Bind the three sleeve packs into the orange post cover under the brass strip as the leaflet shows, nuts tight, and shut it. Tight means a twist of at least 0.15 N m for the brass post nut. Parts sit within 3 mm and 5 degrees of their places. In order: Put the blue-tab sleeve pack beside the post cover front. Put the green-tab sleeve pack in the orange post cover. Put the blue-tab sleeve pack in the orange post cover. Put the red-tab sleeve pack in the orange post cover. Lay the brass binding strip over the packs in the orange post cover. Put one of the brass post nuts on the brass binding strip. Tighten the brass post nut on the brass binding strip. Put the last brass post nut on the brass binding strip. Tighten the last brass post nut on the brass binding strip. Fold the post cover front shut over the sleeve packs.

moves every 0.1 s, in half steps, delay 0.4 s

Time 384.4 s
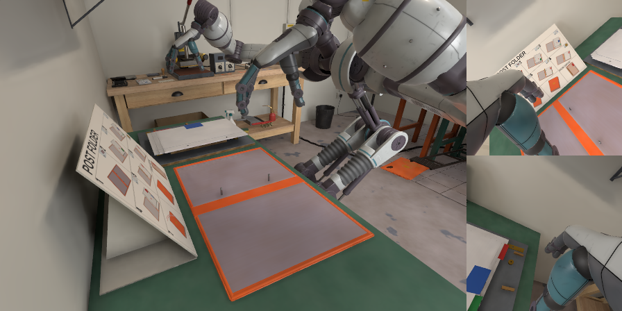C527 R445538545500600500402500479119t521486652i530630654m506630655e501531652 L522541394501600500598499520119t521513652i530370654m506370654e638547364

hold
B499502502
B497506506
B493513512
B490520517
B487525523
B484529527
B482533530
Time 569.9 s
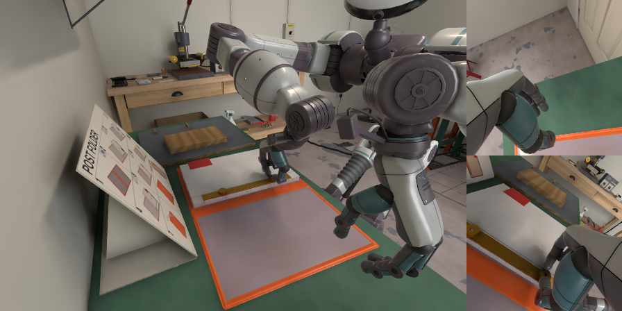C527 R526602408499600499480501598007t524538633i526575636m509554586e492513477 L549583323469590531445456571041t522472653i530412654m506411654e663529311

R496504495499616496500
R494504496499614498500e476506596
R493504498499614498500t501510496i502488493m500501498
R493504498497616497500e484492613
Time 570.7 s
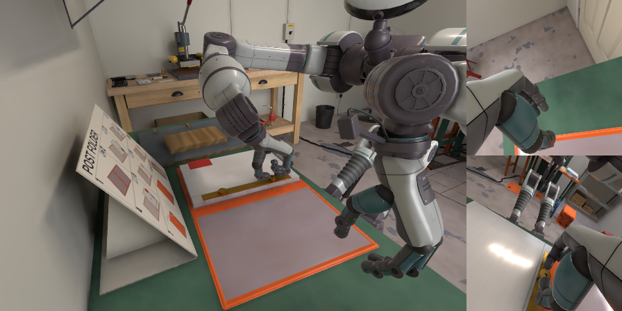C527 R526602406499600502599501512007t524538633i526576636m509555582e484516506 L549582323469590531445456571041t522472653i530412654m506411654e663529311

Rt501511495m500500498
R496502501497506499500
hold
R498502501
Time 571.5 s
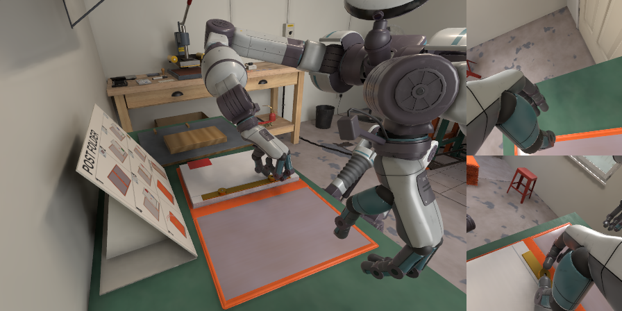C527 R525602406500600500576500435007t525538633i527575636m509556578e485507523 L549582323469590531445456571041t522472653i530412654m506411654e663529311

R498502501498498501500t501511496i502487493
R498502501498496501500t500505498i500494497
R498502501500490500500t500499500i499500500
R498500501500476500500i500501500
R498498501500442500500
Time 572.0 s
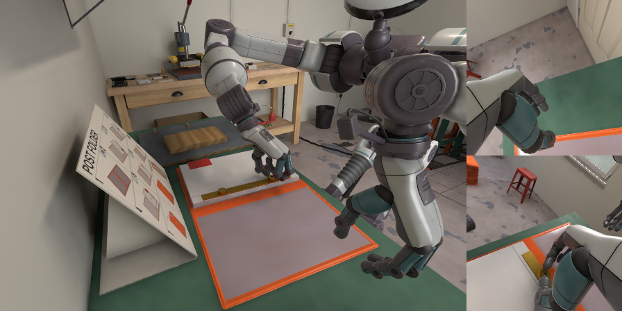C527 R525602406500600501576500435007t525538633i527575636m509556578e485507523 L549582323469590531445456571041t522472653i530412654m506411654e663528311

R500496500500406500500t500498500i501501500
R502496499503388501500t500497500i500501500e499536398
R504496499503384501500t500494500i499506499m500499502
R506496498503384501500t500496500i499507498m500499507e516504381
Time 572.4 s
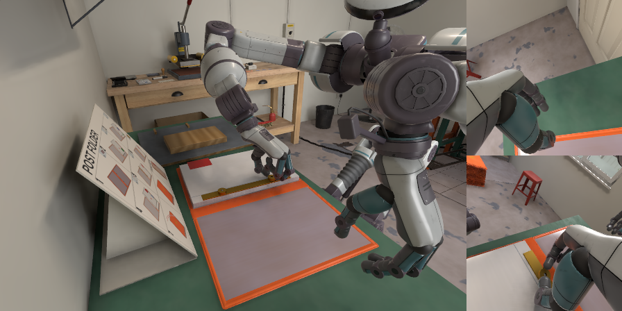C527 R525602406500600500584500446008t525538633i527577637m509556578e484512520 L549582323469590531445456571041t522472653i530412654m506411654e663528311

R506498500503382503500t500499500i499504499m500498509
R504498500503382503500m500499509
R503500501503384503500m500500507e527486411
R501502504501384504500i500499500m500501505
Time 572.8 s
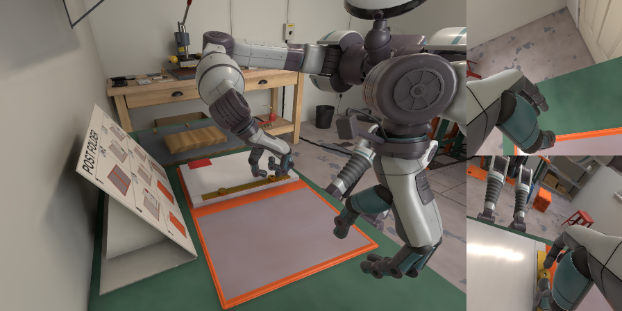C527 R526601406500600498597500522015t525533633i527581636m509555580e485518499 L549582322469590531445456571041t522472653i530412654m506411654e663528311

R503498501502382506500
R501500504502382506500e520476456
R500498500501384504500
R499500503500384504500e509468495
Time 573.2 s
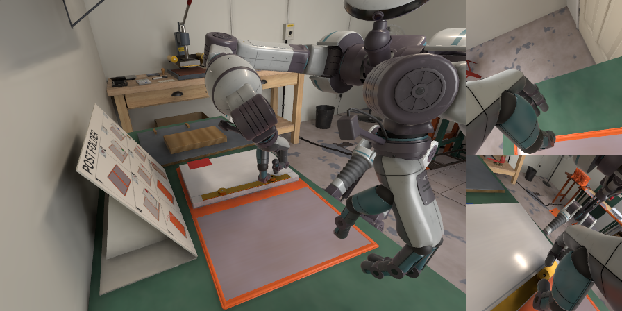C527 R526601407502600499548500588015t524533633i526583636m509554591e490516482 L549582322469590531445456571041t522472653i530412654m506411654e663528311

R499498503500384504500
R499500503500382504500e498462529
R498502501499382503500
R498504501499384503500e488466564
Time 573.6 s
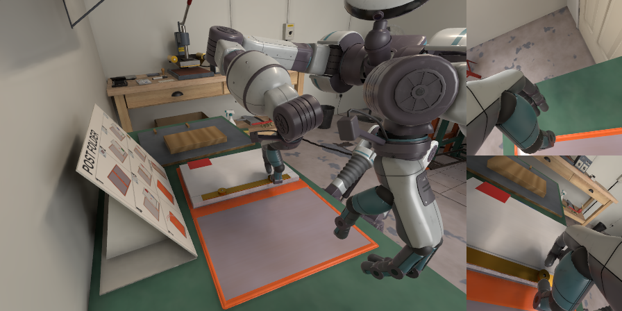C527 R526601407502600500467501594015t524533633i526583636m509555592e492511477 L549583322469590531445456571041t522472653i530412654m506411654e663529311

R498504501496384501500
R498504501496382501500e480478608
R498504501496390501500
R501502502496430501500
